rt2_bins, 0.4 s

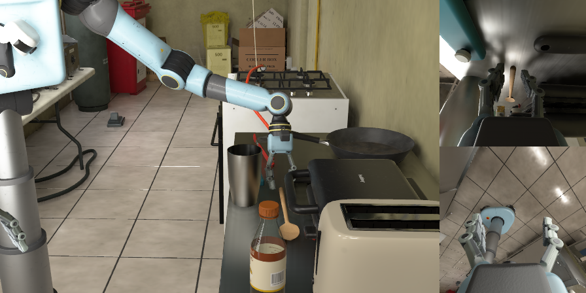R 516 -241 129, 0 0 -100, 0 -100 0, 104. L 485 562 18, 31 -28 -91, 67 74 0, 34. Camera 1409 -477 622, -71 62 -33, 66 75 -1

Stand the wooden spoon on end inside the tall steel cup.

0 128 128 128 128 128 128 0 133 123 131 142 141 128 171
